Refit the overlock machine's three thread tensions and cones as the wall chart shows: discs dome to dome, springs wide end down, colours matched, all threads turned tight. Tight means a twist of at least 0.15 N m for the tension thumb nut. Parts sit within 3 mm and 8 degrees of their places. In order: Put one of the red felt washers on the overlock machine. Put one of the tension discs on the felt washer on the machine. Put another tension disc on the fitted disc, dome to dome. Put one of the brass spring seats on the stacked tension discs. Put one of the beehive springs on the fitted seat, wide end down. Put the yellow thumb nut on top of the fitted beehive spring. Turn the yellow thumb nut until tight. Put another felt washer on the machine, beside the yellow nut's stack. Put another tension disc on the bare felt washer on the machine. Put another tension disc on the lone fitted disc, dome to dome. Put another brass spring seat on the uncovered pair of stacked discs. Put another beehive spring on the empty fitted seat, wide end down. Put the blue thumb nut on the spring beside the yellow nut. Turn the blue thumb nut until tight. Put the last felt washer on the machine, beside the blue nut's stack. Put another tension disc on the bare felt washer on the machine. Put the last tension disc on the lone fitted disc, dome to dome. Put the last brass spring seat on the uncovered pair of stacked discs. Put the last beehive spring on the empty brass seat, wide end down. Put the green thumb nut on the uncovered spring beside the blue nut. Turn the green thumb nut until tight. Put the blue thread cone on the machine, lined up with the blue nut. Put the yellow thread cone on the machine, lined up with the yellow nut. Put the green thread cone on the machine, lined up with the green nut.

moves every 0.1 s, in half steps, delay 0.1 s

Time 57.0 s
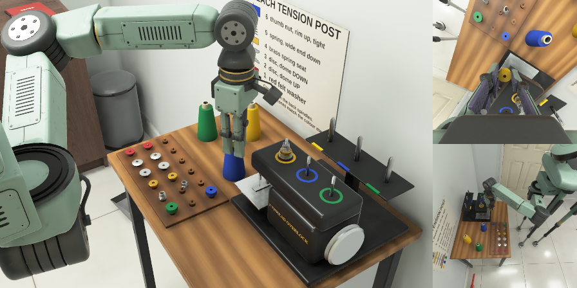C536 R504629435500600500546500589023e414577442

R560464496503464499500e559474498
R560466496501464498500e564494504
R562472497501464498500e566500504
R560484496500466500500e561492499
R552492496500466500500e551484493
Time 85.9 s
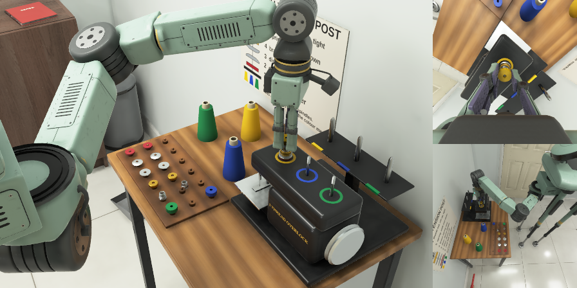C536 R528624434500600500545500589023e441584447

R498500499500610500500e501496498
R498500499502610501500
R498500499502608501500e504504501
R498500499500612500500e498494499
R498500499500608500500
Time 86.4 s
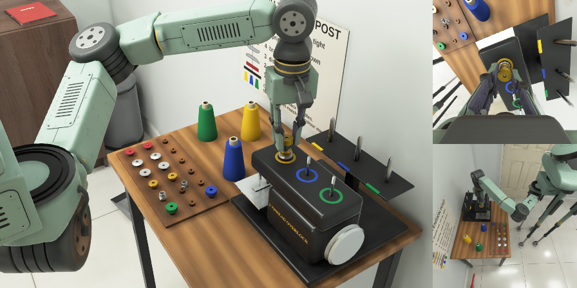C536 R528625434500600500598500519023e441585447

R498500499500608500500e503498499
R498500499500608500500e499494497
R498500499500610500500
R498500499500610500500e505514504
R500500500500602500504e503496499
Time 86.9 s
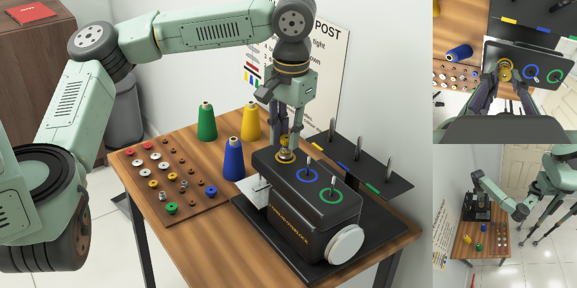C536 R528625434500600500561500420024e441585447

R500500500502564501500
hold
R501500498500504500500
hold
hold
hold
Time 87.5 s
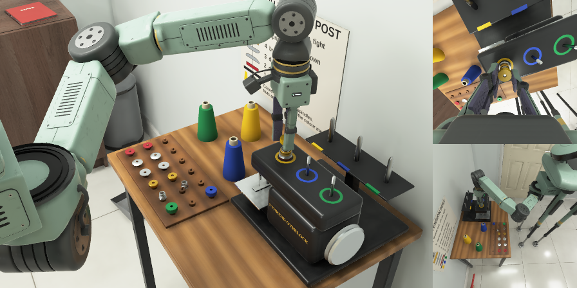C536 R528625434500600500517500401024e441585447

R501500498500502500512
hold
hold
hold
hold
hold
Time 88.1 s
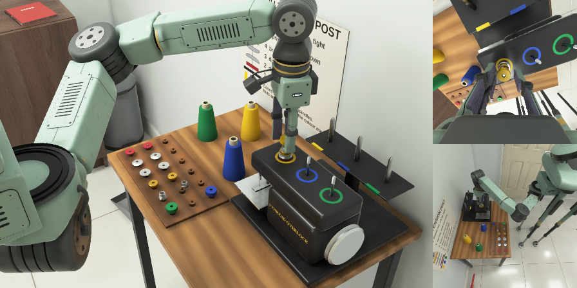C536 R528625434500600500516500401036e441585447

R499492502500496500500
R499478502500488500500
R489468507500484500500
R471464518500482500500
R449474536500482500500
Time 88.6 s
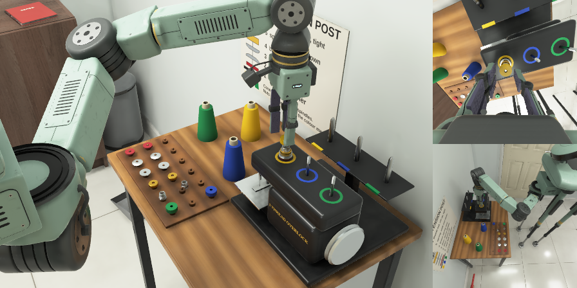C536 R526620435500600500524500403036e440582447

R430492549498482499500e427498500
R419510556498482499500
R417522557500484500500
R418530558499484502500
R419532556499482502500
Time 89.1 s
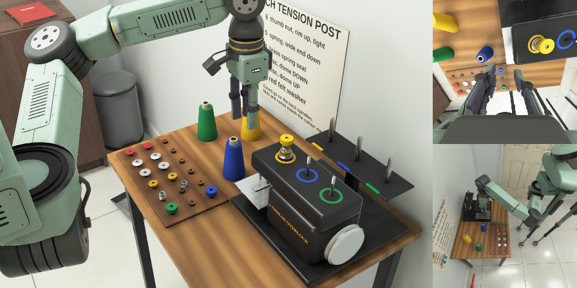C536 R507620448501600500540500408036e421583446

R419536556499482502500
R420538554502482501500
R422540555502482501500
R424542553500482500500
R427544552499484502500
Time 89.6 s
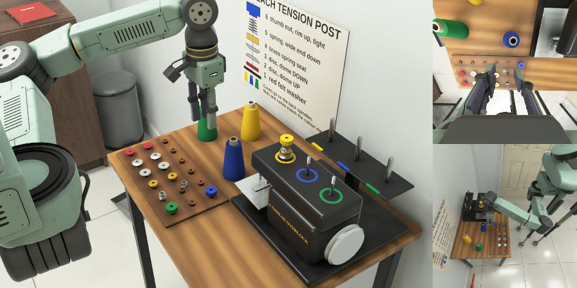C536 R485630463501600500554500416036e401591443

R422546553499482502500
R422546553500482500500
R427546552502482501500
R429550551502484501500
R427554550500482500500
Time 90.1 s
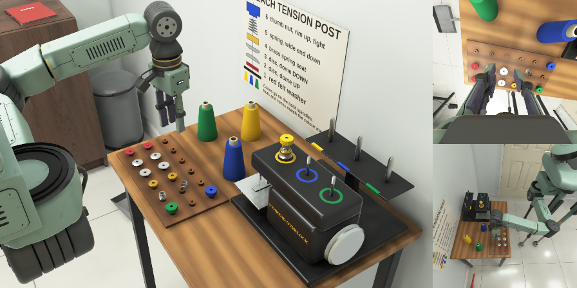C536 R465643477500600500567500426036e387599437

R430554547500482500500
R435554544502482501500
R446552537501484503500
R462546528501484503500
R475538519502482501500
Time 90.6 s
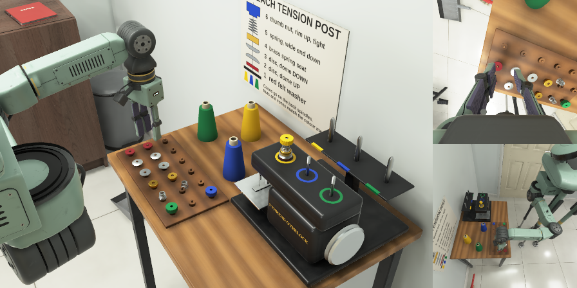C536 R448657489500600500578500438036e379607433

R489526509500482500500
R497516503500486500500
hold
hold
hold
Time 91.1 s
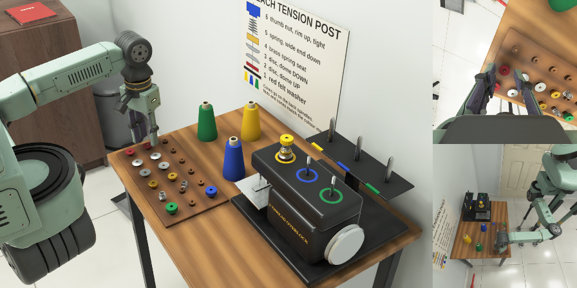C536 R446663491500600500585500447036e378610432

R499512497
R499522497
R498520499
R500510500500500500481
hold
R500500500
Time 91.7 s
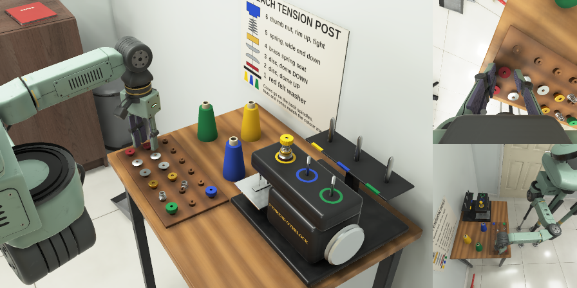C536 R446666491500600500585500447036e378612432

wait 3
R500500500500500500493
R500500500500500500504
hold
hold
R500494500
R500484500500502500500
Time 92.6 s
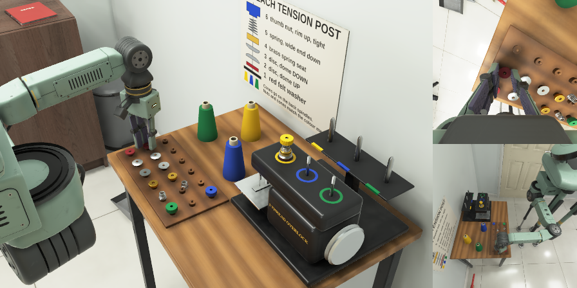C536 R446666491500600500585500447023e378612431

R503468497500504500500
R511456491500508500500
R530450478500510500500
R548448463500510500500
R565446449500510500500
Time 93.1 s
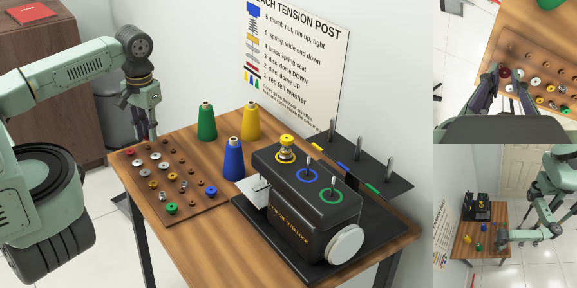C536 R449657488500600500582500443023e378607432

R573446442500510500500
R578446439498510499500
R579450437498508499500
R581450436498510499500e546458521
R583452436498510499500e551438516
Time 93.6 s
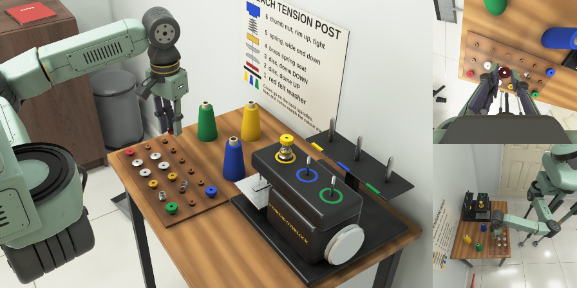C536 R468643473500600501577500436023e387599437

R583454436498510499500e556434514
R581456436500510500500e560454517
R583456436500510500500e565466519
R586458435498510499500
R586460433498508499500
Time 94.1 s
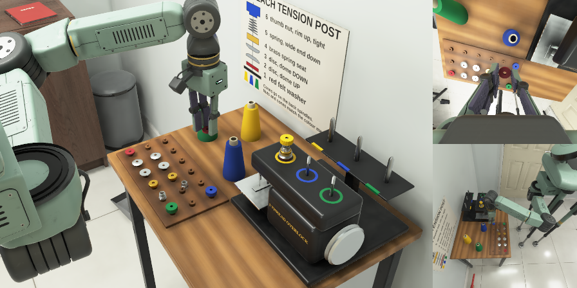C536 R490631456499600501570501429023e402585442

R585462433499508497500
R584464434501510498500
R586466433500510500500e592484508
R589468432500510500500
R586474433499510497500
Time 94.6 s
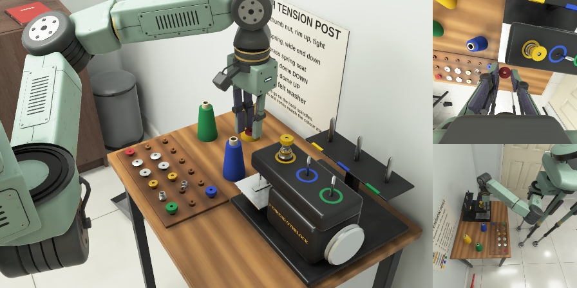C536 R513620438499600500564501423023e425578445

R579480437499510497500
R573488442501510498500
R558502456500510500500
R542512467500510500500
R523518482501508498500
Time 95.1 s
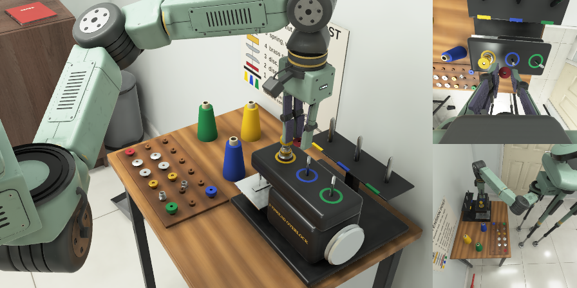C536 R533616422499600500556500417023e448575443

R509516492501508498500
R503510499
R502504501498502499500
hold
hold
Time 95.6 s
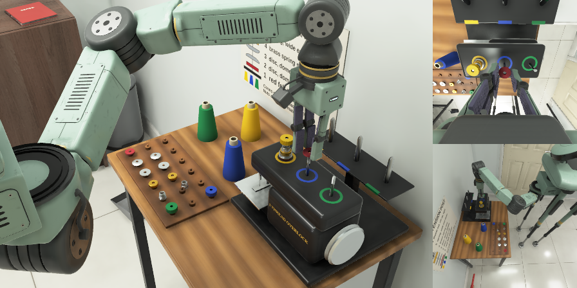C536 R537619419500600500552500414023e451576443

R498506499
R498514499
R497524501
R499530502
R500540500
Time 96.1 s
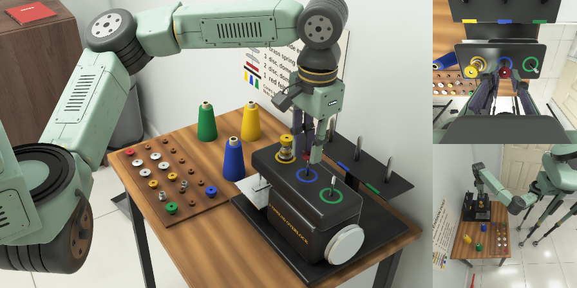C536 R536622419500600500552500414023e451578443

R501544498
R500536500
R500526500
R500514500
R500506500500500500512
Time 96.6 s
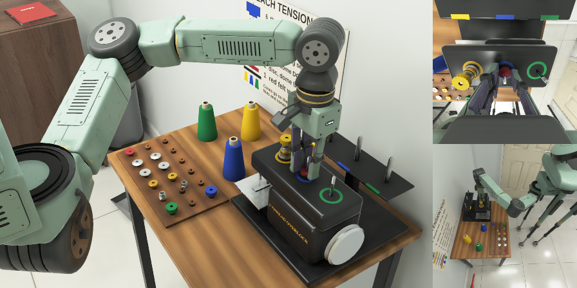C536 R536632419500600500552500414023e450582445

R500502500
hold
hold
hold
hold
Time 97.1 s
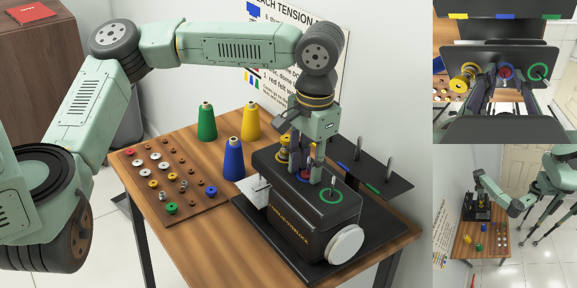C536 R536633419500600499552500414035e450583445

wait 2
R500486500500498500500
R498470499500496500500e498478493
R495450503500494500500
R491434508500494500500
R477422518500494500500
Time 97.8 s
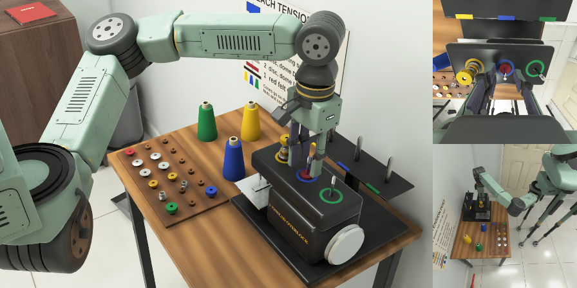C536 R536628419500600500553500415035e450579444

R459420529500494500500
R440436544500494500500
R426458554502494501500
R420482559499494502500
R416498559499494502500e415510502
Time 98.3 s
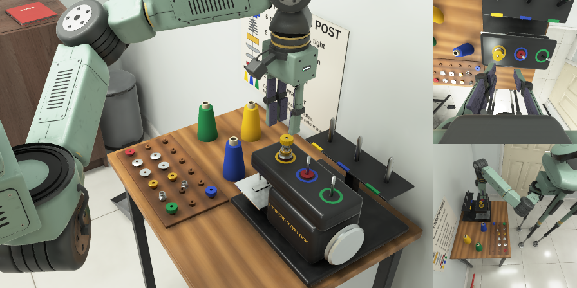C536 R526610427501600500558499419035e438573443

R415512561e414516500
R415520561500496500500
R418528560500494500500
R419536558499494502500
R424540555501494503500e428528490
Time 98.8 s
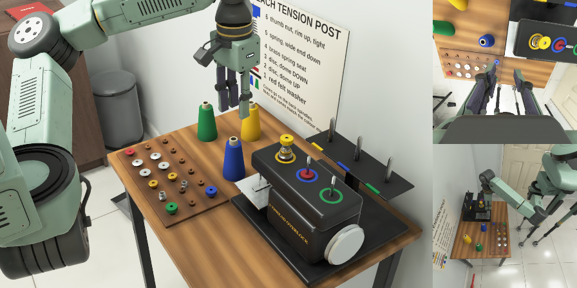C536 R501612445501600500562499422035e415579443

R424542553501494503500e426506476
R424546555500494500500e427504472
R427550552500494500500e436520477
R429554551500494500500
R431558551
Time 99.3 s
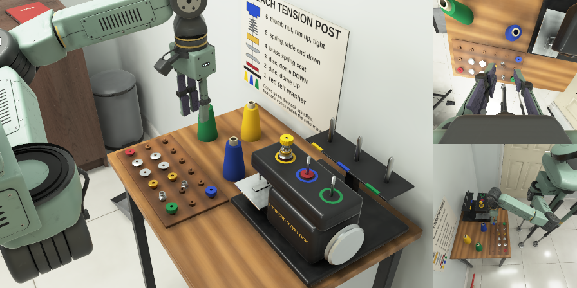C536 R481624459501600500566499425035e395584438

R432558550502494501500
R432564550501494503500
R437568545501494503500
R442572542500494500500
R449574536500494500500
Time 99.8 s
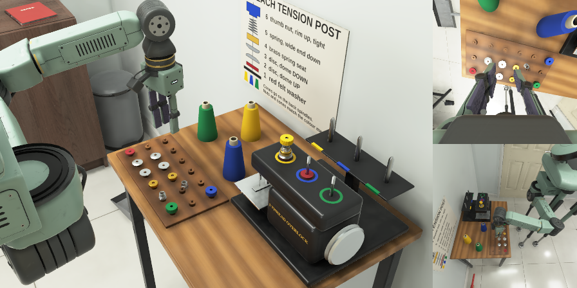C536 R462641473500600500570500429035e382596434

R456576532502494501500
R472566521502494501500
R484556512
R492538506502494501500
R497522501502494501500
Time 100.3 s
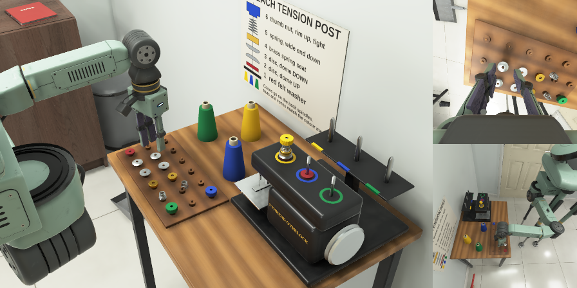C536 R453659480500600499574500432035e377605431

R500510500
R500504500
hold
hold
R500514500
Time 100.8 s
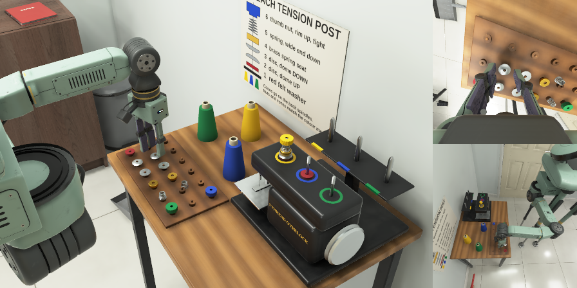C536 R452663480500600500575500434035e377607431

R498528499
R500524500
R500510500500500500483
R500502500
hold
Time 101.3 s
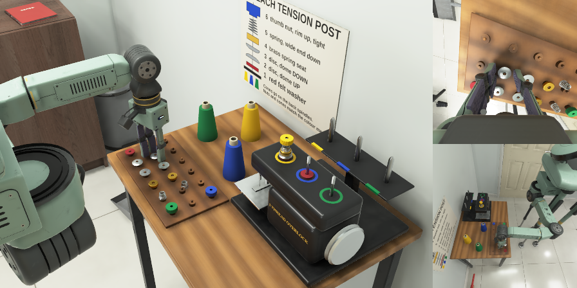C536 R452667480500600500575500434035e376609431

hold
hold
hold
hold
R500492500500500500504
R500482500
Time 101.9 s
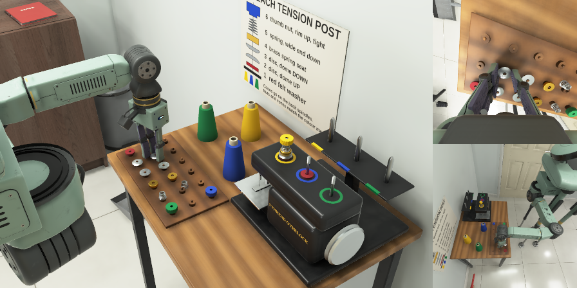C536 R452667480500600500575500434025e376609430

R503468497500504500500
R508456494500506500500
R524446483498506499500
R541440469498506499500
R560438458500506500500
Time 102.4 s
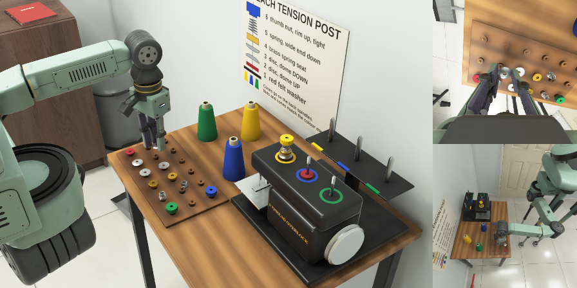C536 R456656477500600500573500431025e377604431

R566440452500506500500
R571444449500506500500
R571448449498506499500
R573452448498508499500
R576454447498508499500
